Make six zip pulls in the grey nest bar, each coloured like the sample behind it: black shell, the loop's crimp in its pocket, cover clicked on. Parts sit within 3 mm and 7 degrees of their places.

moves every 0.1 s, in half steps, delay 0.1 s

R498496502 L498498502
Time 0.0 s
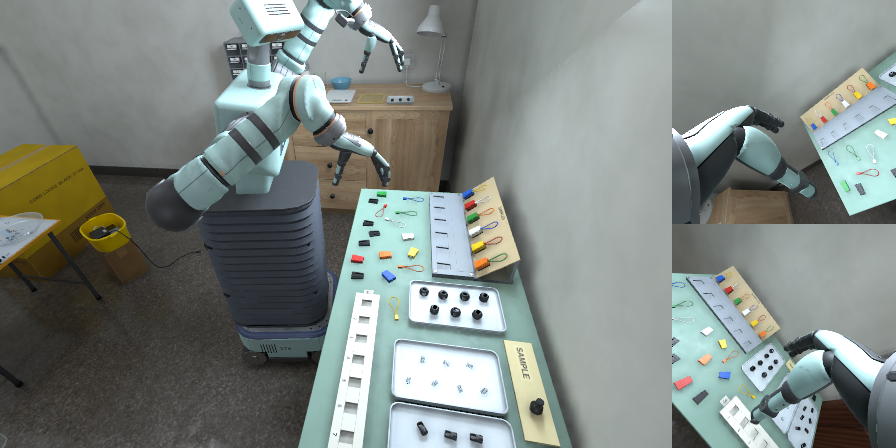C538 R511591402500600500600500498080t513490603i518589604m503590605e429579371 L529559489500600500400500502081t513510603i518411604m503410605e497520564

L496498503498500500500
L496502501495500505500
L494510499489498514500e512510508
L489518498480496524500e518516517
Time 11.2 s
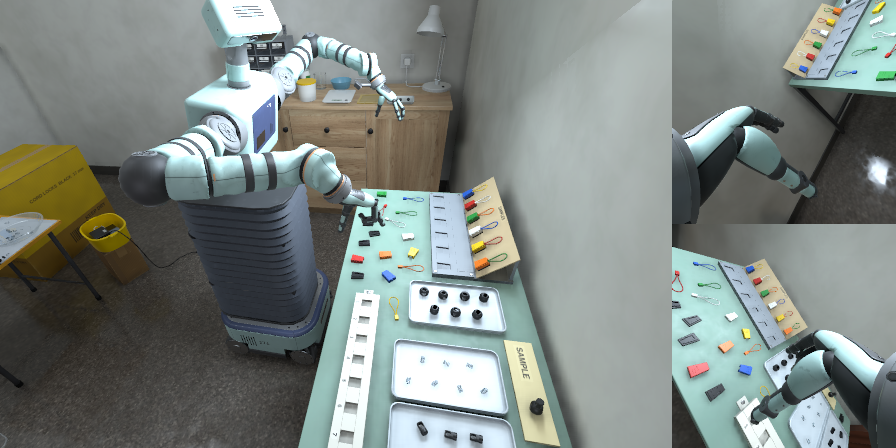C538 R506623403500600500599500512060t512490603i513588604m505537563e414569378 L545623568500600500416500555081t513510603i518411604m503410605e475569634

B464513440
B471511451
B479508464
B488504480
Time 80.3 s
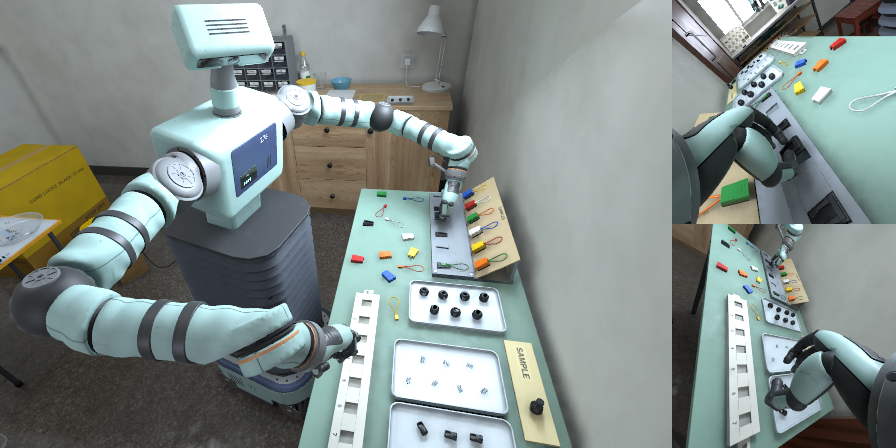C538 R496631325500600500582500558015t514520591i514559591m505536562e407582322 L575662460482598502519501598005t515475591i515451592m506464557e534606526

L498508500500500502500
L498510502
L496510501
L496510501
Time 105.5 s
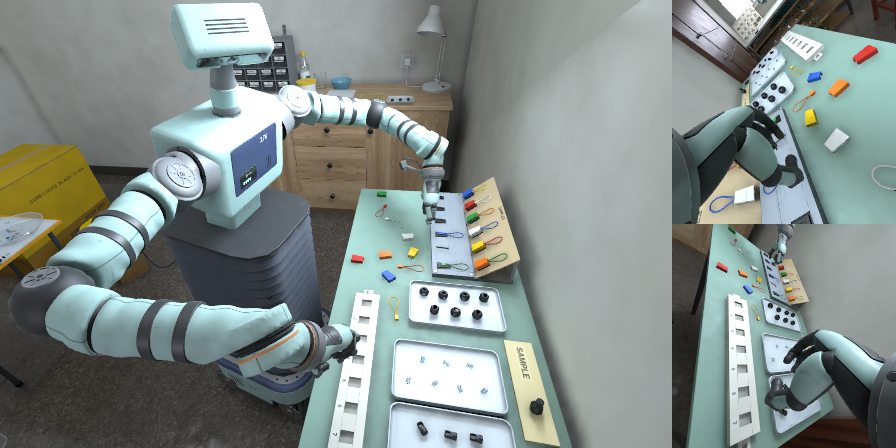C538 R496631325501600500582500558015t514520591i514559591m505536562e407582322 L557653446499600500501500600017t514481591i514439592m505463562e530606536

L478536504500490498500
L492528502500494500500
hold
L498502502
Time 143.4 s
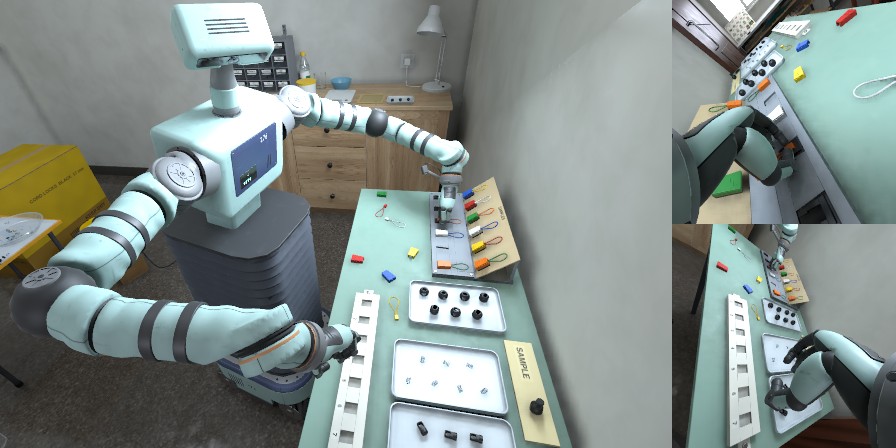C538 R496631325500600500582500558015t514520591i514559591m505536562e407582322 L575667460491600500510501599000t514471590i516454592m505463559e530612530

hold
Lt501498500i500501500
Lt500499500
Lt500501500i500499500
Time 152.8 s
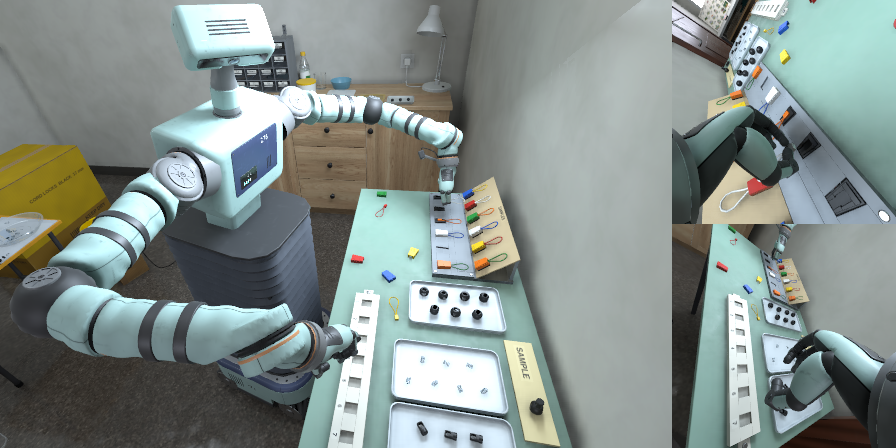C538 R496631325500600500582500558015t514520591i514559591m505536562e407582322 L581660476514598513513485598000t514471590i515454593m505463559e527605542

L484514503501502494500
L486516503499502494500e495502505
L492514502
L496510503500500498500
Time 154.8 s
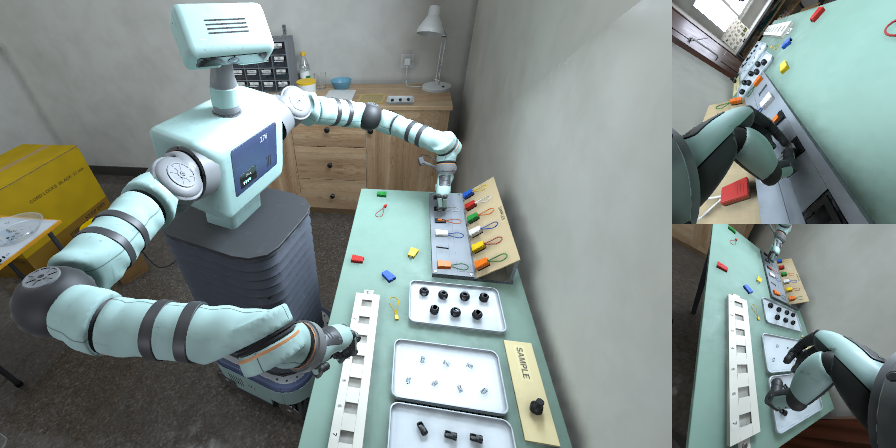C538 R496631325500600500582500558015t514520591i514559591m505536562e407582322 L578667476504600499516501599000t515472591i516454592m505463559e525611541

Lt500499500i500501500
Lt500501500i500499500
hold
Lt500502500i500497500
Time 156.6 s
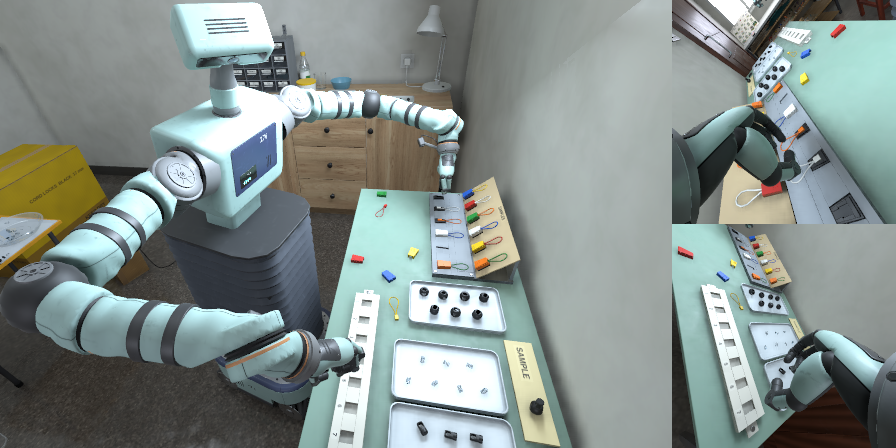C538 R496631319499600504594499534015t514520591i514559591m505536562e404580322 L578647476502600500506500600007t514475591i515446592m505464562e526600546

R497498474504538499500 L485426527500486502500
R499496474502538500500 L479454537498488502500
R497496474504536499500 L475480541498490502500
R497496474504536499500 L481494536500494502500
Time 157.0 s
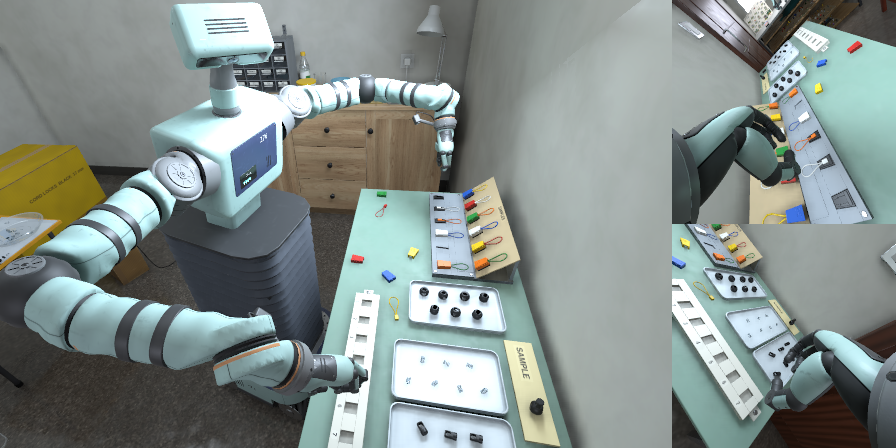C538 R496632313500600507600499506015t514520591i514559591m505536562e402578323 L575631481501600500495500600007t514475591i515446592m505464562e522590553

R499496474504538499500 L487498525500496502500
R499498474504538499500 L492498512
R499498472504536499500 L497498505
R497496472504536497500
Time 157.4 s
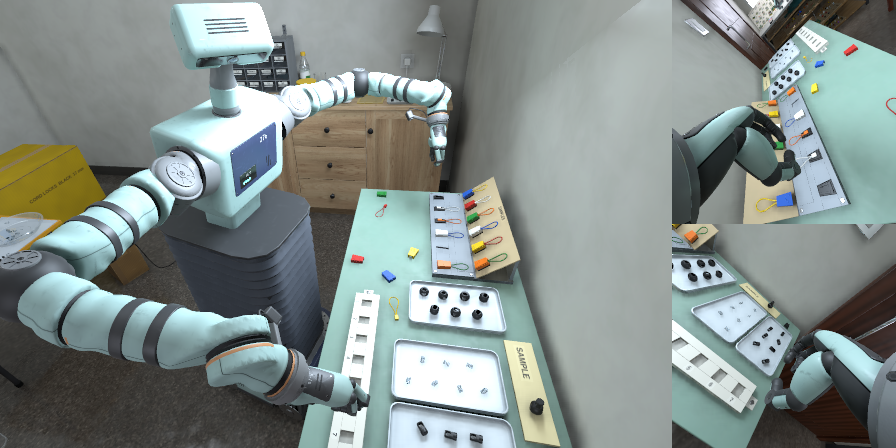C538 R496631307503599510597499478015t514520591i514559591m505536562e401576323 L572631487500600500491500600007t514475591i515446592m505464562e518587558

R497496474504538497500
R497496476504538497500
R497498476504536497500
R497498474504536497500
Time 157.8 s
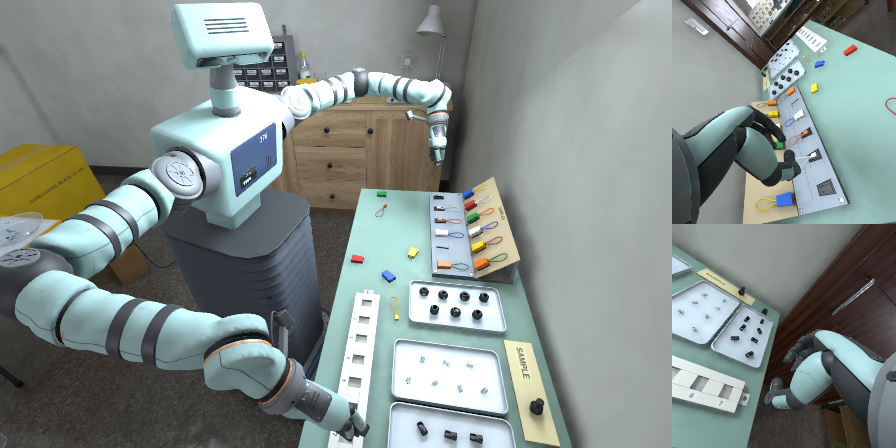C538 R496631301508599512587499451015t514520591i514559591m505536562e401575323 L572631487500600500492500600007t514475591i515446592m505464562e518587558

R497496474504538497500
R497496474502538498500
R497498474502536498500
R497498474503536495500
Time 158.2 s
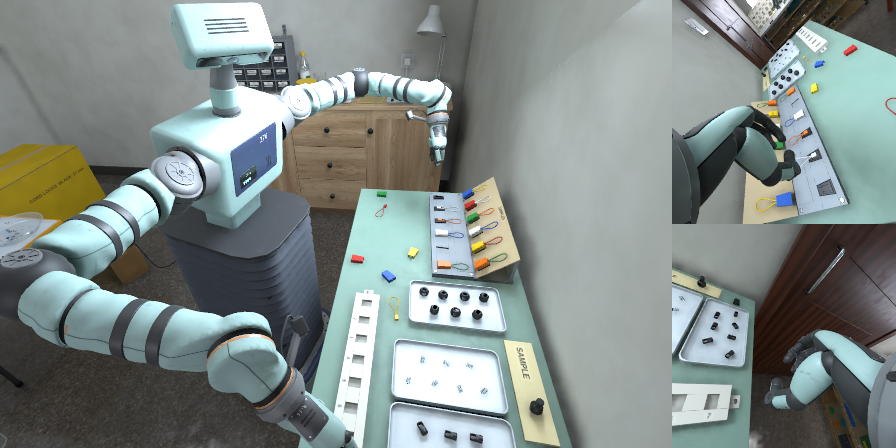C538 R496631295513598512570499429015t514520591i514559591m505536562e402575323 L572631487500600500492500600007t514475591i515446592m505464562e518587558

R497498476503538495500
R497498476501538496500
R497498476501536496500
R497498476501536496500
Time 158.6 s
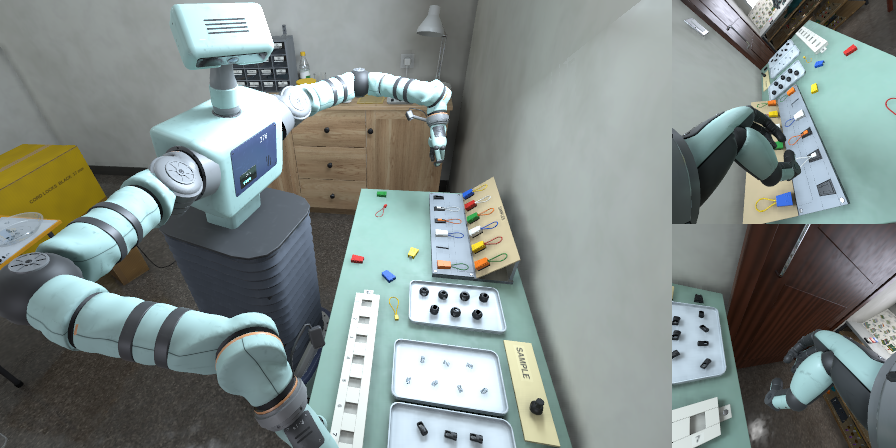C538 R496632289519598509547499412015t514520591i514559591m505536562e404577323 L572631487500600500492500600007t514475591i515446592m505464562e518587558

R497498476501538496500
R497498476499538496500
R499498474499538496500
R499500474499538494500
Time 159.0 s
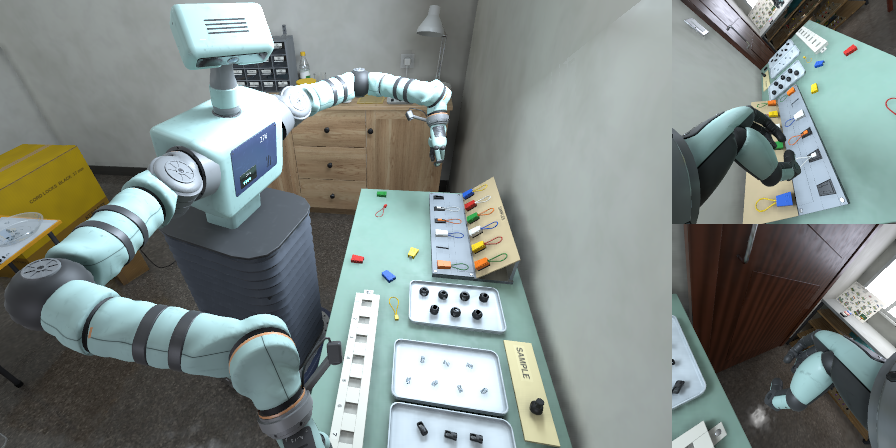C538 R496632283524597504520499402015t514520591i514559591m505536562e408579322 L572631487500600500492500600007t514475591i515446592m505464562e518587558

R497502476499536494500
R498502478499536496500e530510498
R498504478499538496500e535510499 Le504496497
R498506478499538496500
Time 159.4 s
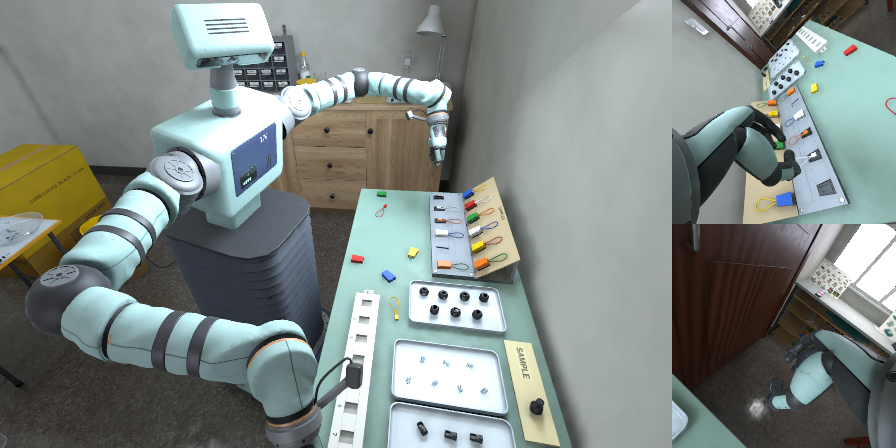C538 R496633277528596496492498400015t514520591i514559591m505536562e413582322 L572631487500600500492500600007t514475591i515446592m505464562e518587558

R498508480497536496500
R497516486497536494500
R498518492497536494500
R500522498497536496500
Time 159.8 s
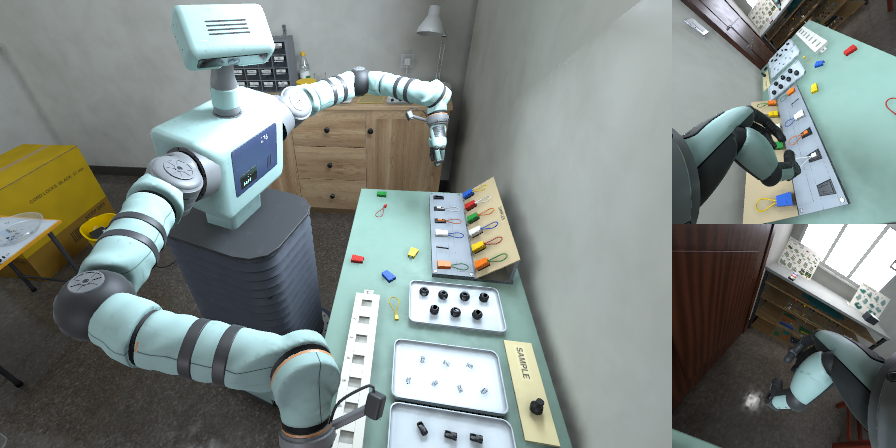C538 R496636272529595487464498407015t514520591i514559591m505536562e420585322 L572631487500600500492500600007t514475591i515446592m505464562e518586558

R500522500498534498500
R498518502497528496500
R498514502497524496500
R498510502498518498500
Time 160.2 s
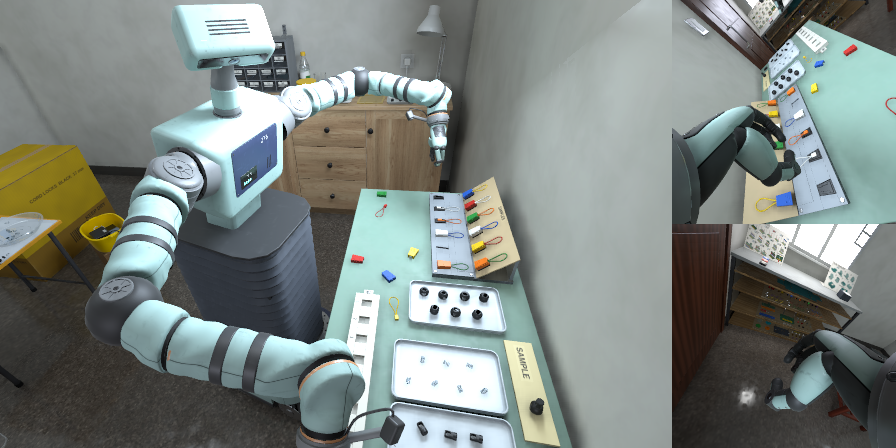C538 R496641272527594478442498418015t514520591i514559591m505536562e427589323 L572631487500600500492500600007t514475591i515446592m505464562e518586558

R498504502498512500500
hold
hold
R496498501
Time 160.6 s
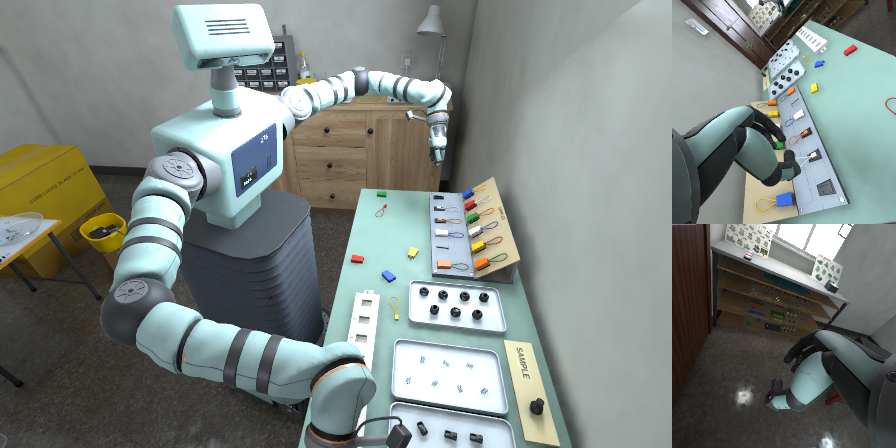C538 R496642272525593475434497425015t514520591i514559591m505536562e430591323 L572631487500600500492500600007t514475591i515446592m505464562e518586558

hold
hold
hold
B500498504
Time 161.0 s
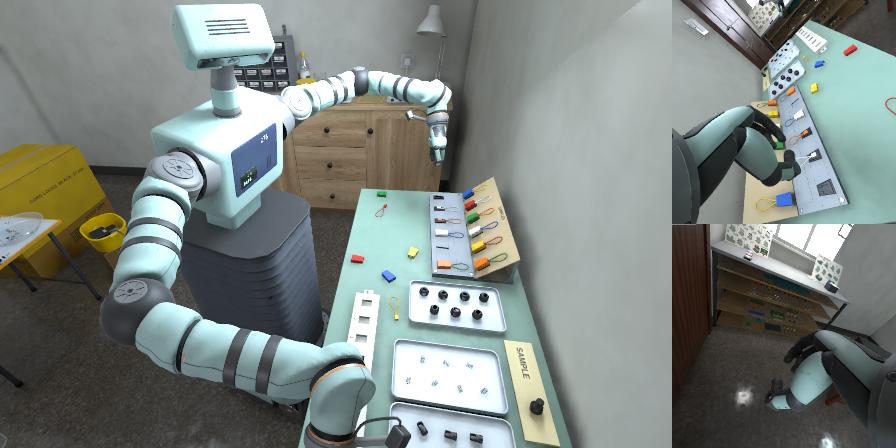C538 R496643272525593475434497425015t514520591i514559591m505536562e430591323 L572631487500600500492500600007t514475591i515446592m505464562e518586558

B500492514
B500484528
B501477542
B502470554
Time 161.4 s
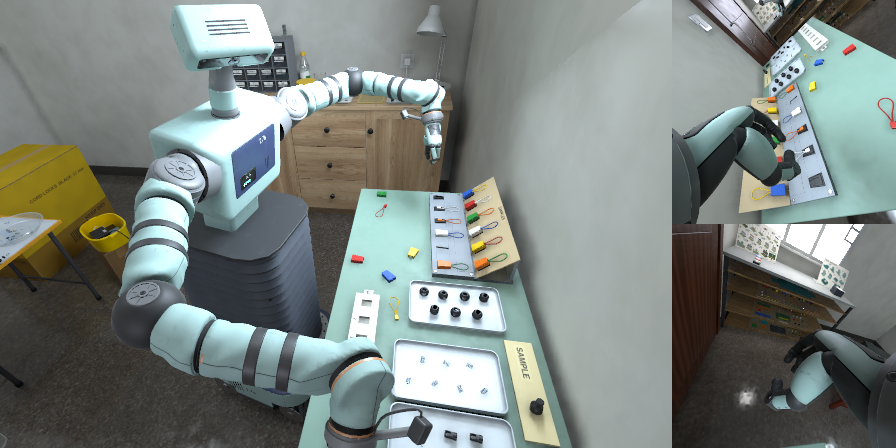C538 R506642273527593476439497421015t514520591i514559591m505536562e435591321 L569631493499600500486500599007t514475591i515446592m505464562e512586559

B502465563
B502462568
B502461570
B503461569
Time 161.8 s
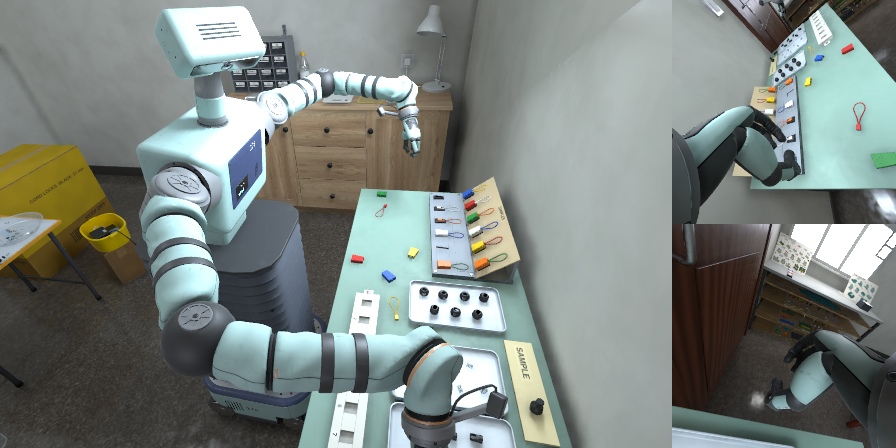C538 R535643278531593482456497410015t514520591i514559591m505536562e455591312 L554631505500600500467500594007t514475591i515446592m505464562e487586560

B503464565
B502469557
B501475546
B500481533
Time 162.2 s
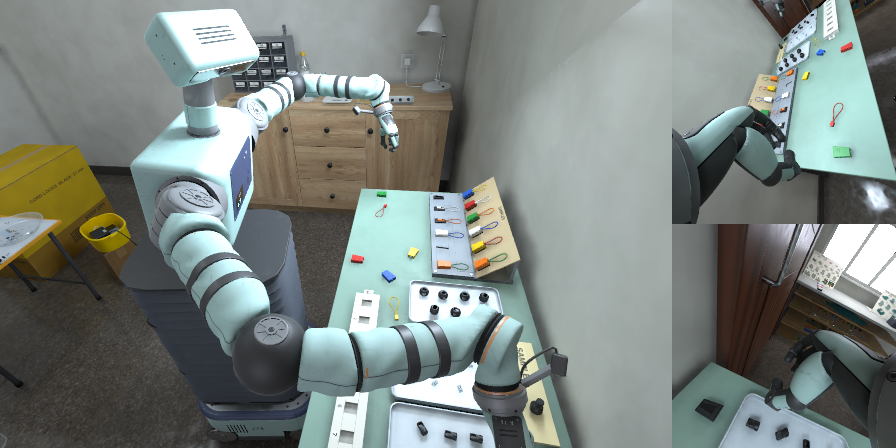C538 R563643288534593488473497404015t514520591i514559591m505536562e478591307 L538631515500600500449500586007t514475591i515446592m505464562e461586556

B500490518
hold
hold
hold
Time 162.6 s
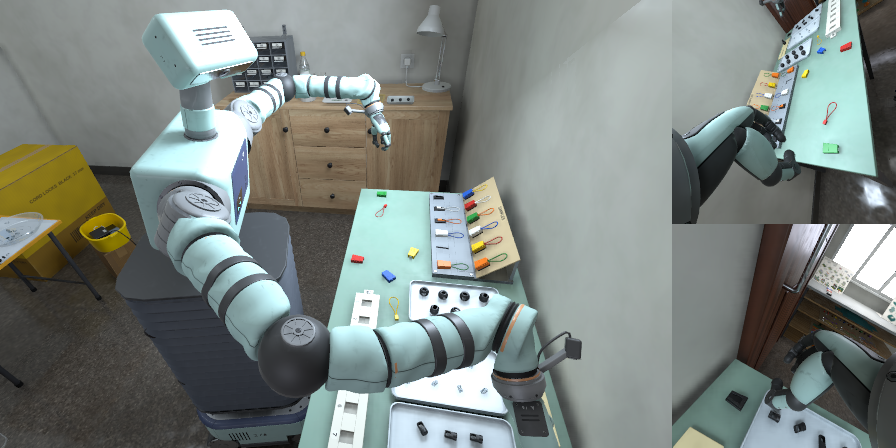C538 R569643291534593490478497402015t514520591i514559591m505536562e486591306 L534631517500600500445500584007t514475591i515446592m505464562e452586554

hold
hold
R517502503
R536510509
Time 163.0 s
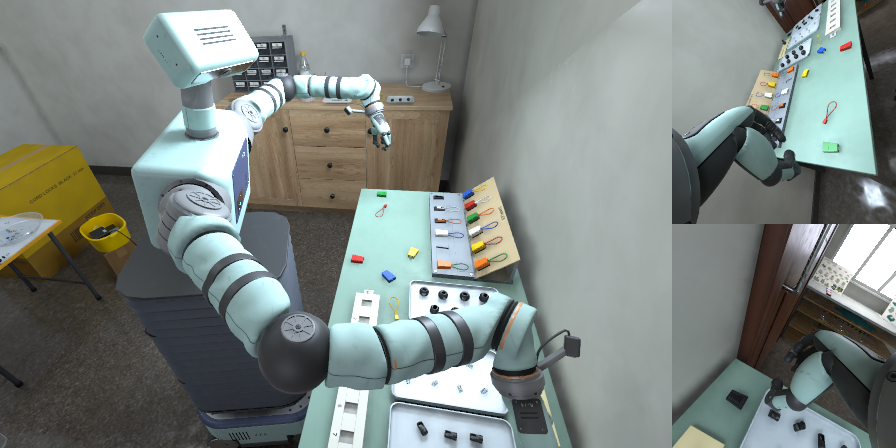C538 R569643292534593490478497403015t514520591i514559591m505536562e486591306 L534631517500600500445500584007t514475591i515446592m505464562e452586554

R532538510500498500500
R519564504
R506566501
R498556500
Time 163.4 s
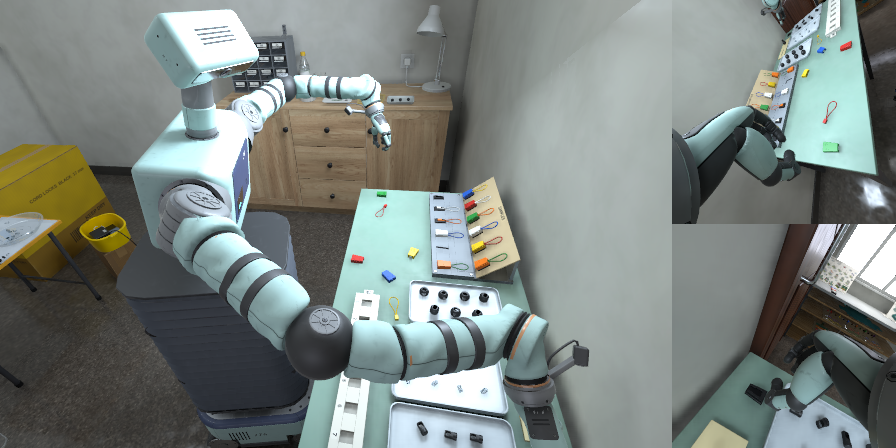C538 R576653293534594490479497402015t514520591i514559591m505536562e492597313 L534631518500600500445500584007t514475591i515446592m505464562e452586554

R496538501
R496524501
R496512501
R498502500
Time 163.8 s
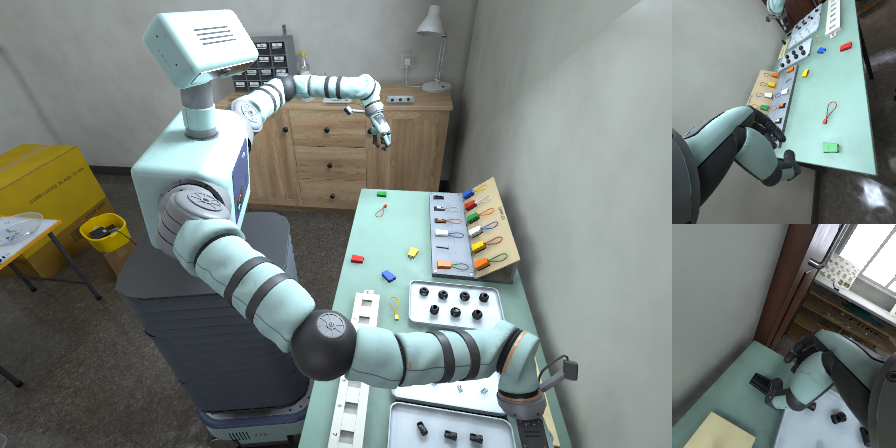C538 R576662293534593490479497402015t514520591i514559591m505536562e493602315 L534631517500600500445500584007t514475591i515446592m505464562e452586554

hold
hold
hold
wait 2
R504506499
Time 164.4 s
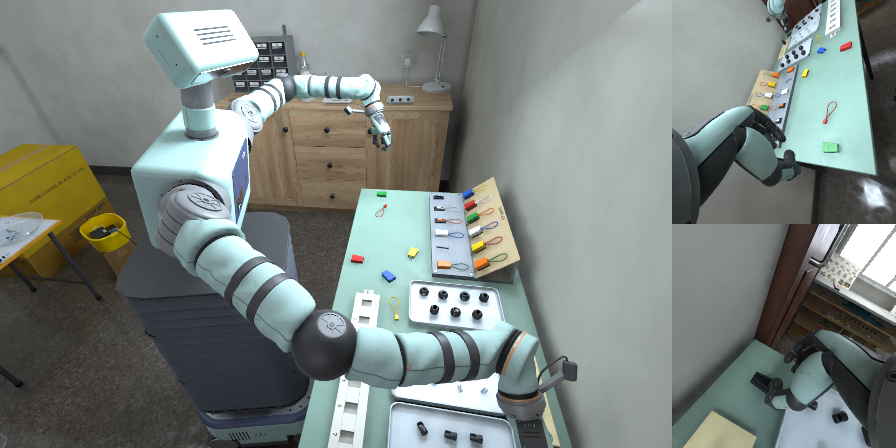C538 R576662293534593490479497402015t514520591i514559591m505536562e493602315 L534631517500600500445500584007t514475591i515446592m505464562e452586554

R510518498
R510522498500498500500
R506520497
R500520498
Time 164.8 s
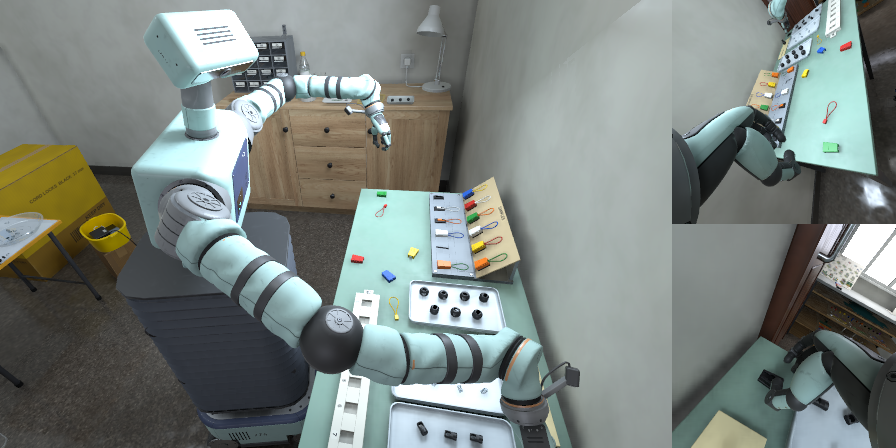C538 R578666293534594490479497402015t514520591i514559591m505536562e495604319 L534631517500600500445500584007t514475591i515446592m505464562e452586554

R498516500
R496512501
R496506501
R498502500
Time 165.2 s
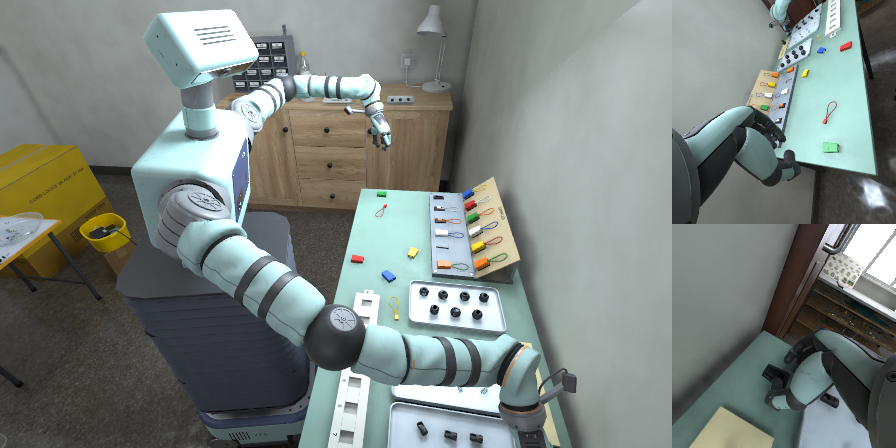C538 R578670293534593490480497402015t514520591i514559591m505536562e496607321 L534631517500600500445500584007t514475591i515446592m505464562e452586554

hold
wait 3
Rt501503499i500497500
Rt501505499i500495500
hold
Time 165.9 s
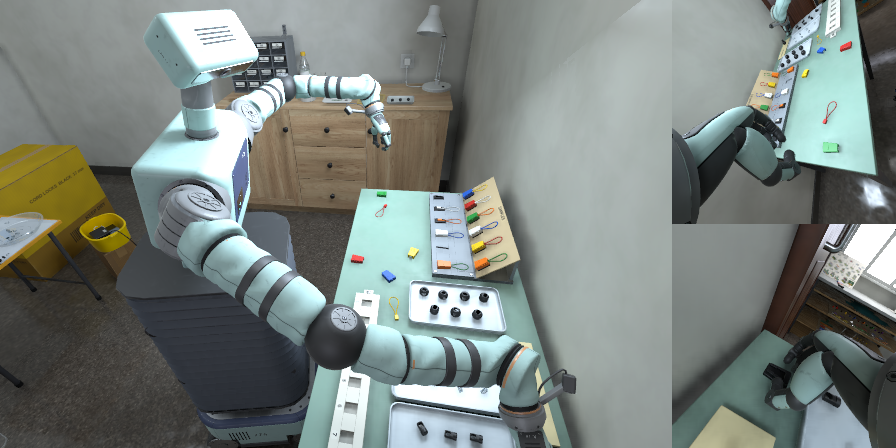C538 R578670293534593490480497402013t514521590i514558591m505536562e496607322 L534631517500600500445500584007t514475591i515446592m505464562e452586554

Rt500503500i500495500
Ri501495500
Rt500501500i501495500
Rt500502500i501495500
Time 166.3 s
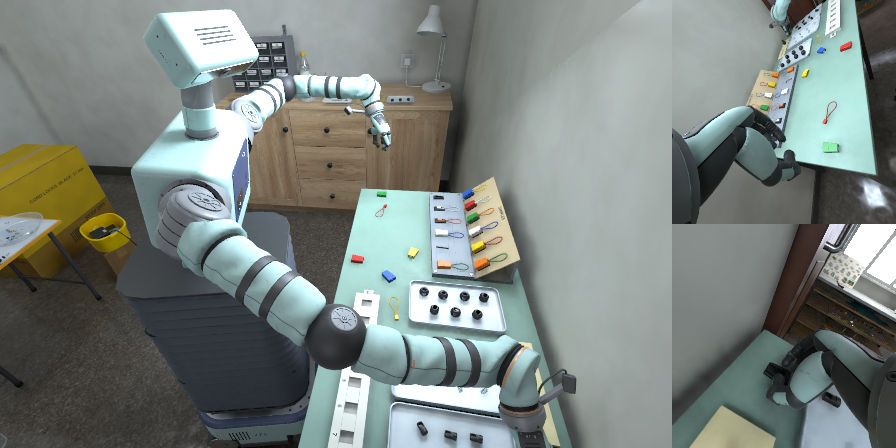C538 R578670293534593490480497402006t515525590i515552592m505536562e496607322 L534631517500600500445500584007t514475591i515446592m505464562e452586554

Rt500503500i500495500
Rt500500499i500499499
Rt500501499i500498498m500500498
Rt500503499i501496498m500500497
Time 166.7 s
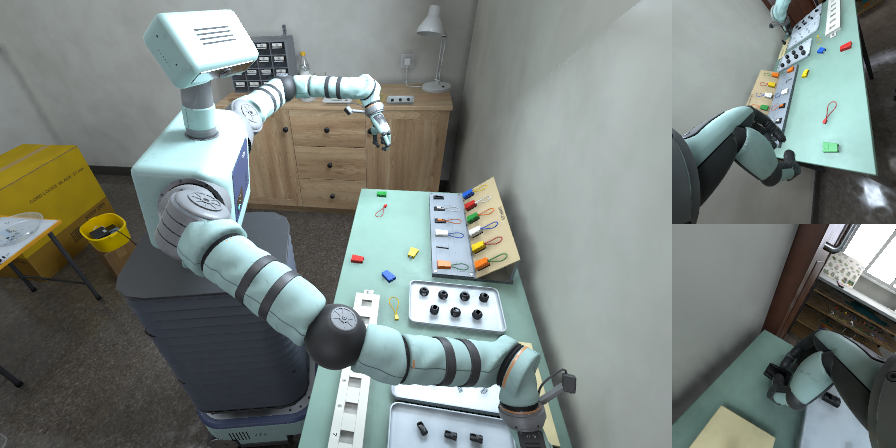C538 R578670293534593490480497402006t515525591i515550592m505536562e496607322 L534631517500600500445500584007t514475591i515446592m505464562e452586554

Rt500504499
Rm500500497
hold
Rm500500498
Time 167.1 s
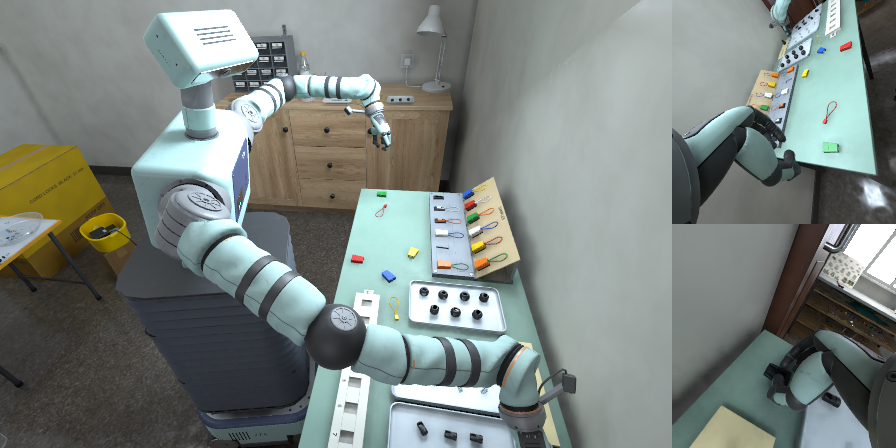C538 R578670293534593490480497402006t515525591i515550592m505537558e496607322 L534631517500600500445500584007t514475591i515446592m505464562e452586554

hold
hold
R496472501
R494446501502498498500
R491426508502490498500e482456461
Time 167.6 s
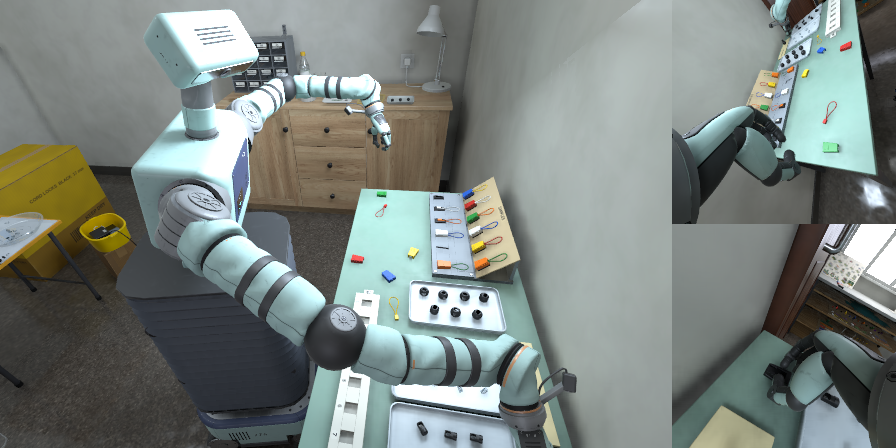C538 R578668293534593490480497402005t514525591i515550592m505537557e496606321 L534631517500600500445500584007t514475591i515446592m505464562e452586554

R490416522500480500500
R482438554500472502500
R474472585500468502500
R470488597500466500500
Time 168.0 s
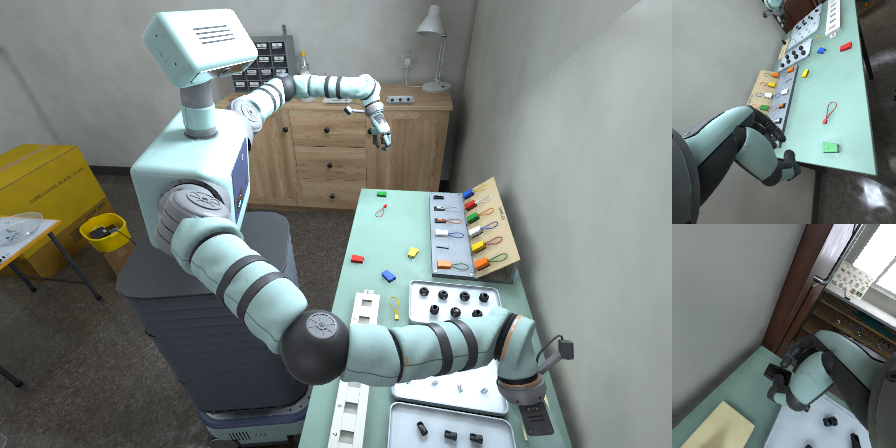C538 R576654299536593495493498400005t514525591i515550592m505536557e490597311 L534631517500600500445500584007t514475591i515446592m505464562e452585554

R468494600500466500500
R468496600502466502500
R468498600502466502500e500496498
R469498602502466500500
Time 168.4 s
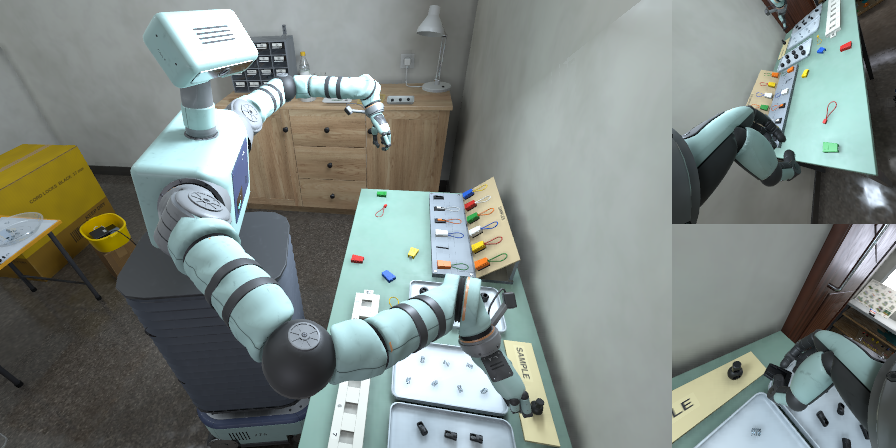C538 R570652321536593504518497402005t514525591i515550592m505536557e486595307 L534631517500600500445500584007t514475591i515446592m505464562e452586554

R469498602500466500500
R469498602500468502500
R471498601502468502500
R470498599502466500500
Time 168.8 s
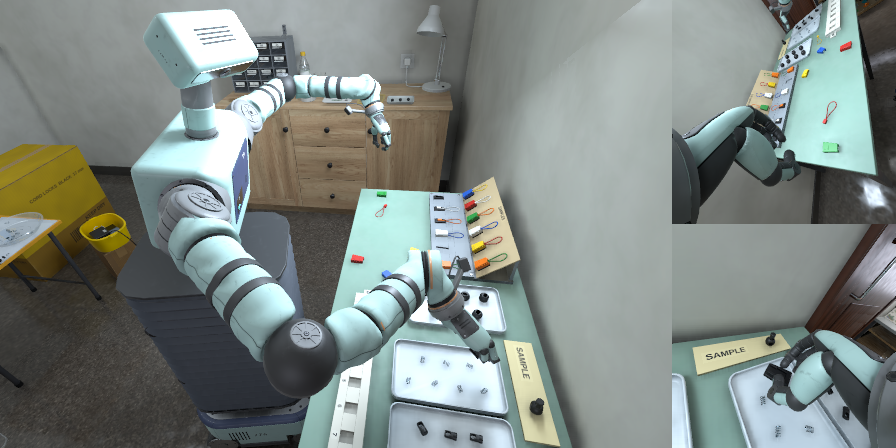C538 R563652343534593512542497409005t514525591i515550592m505536557e487596307 L534631517500600500445500584007t514475591i515446592m505464562e452586554

R468498600500466500500e521510522
R468498600500466502500
R470498599502466502500
R470498599502468500500
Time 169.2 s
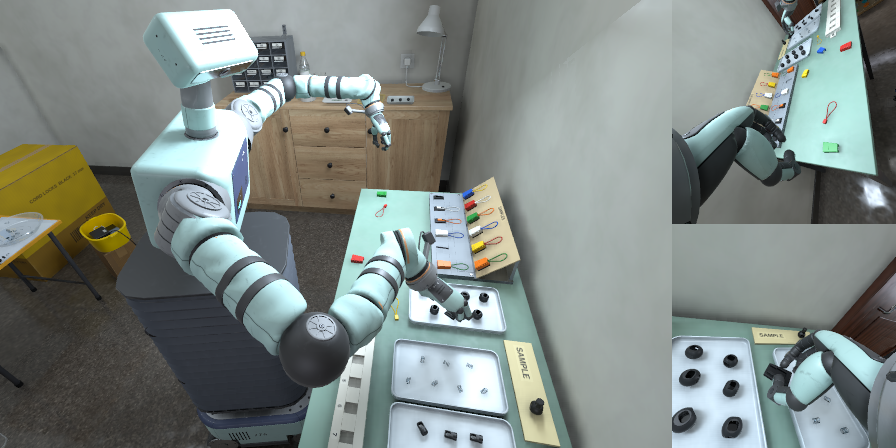C538 R557652366529593521564497423005t514525591i515550592m505536557e491598312 L534631517500600500445500584007t514475591i515446592m505464562e452586554

R470496599500468500500
R470498597500466500500e528514541
R470498597502466500500e529512543
R470498599502468500500e528516548
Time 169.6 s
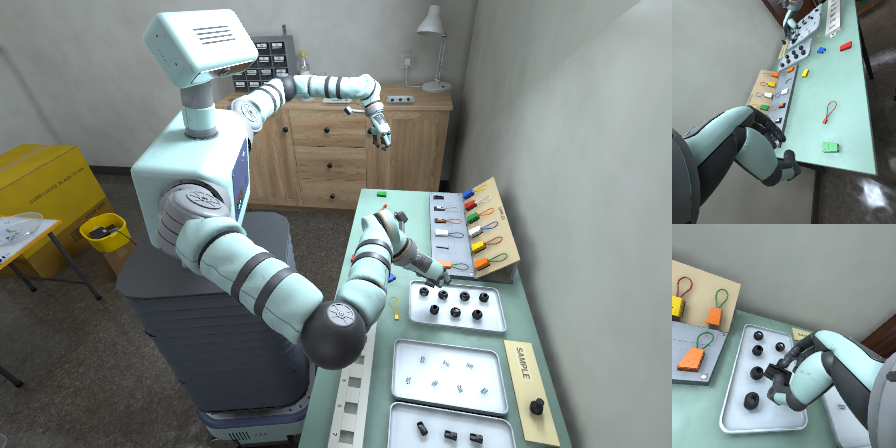C538 R550652388523594527581497441005t514525591i515550592m505536557e497603320 L534631517500600500445500584007t514475591i515446592m505464562e452586554

R470500597500468500500e526518552
R473504591500468500500e522518551
R475512582502470502500e517518548
R480526557502474502500
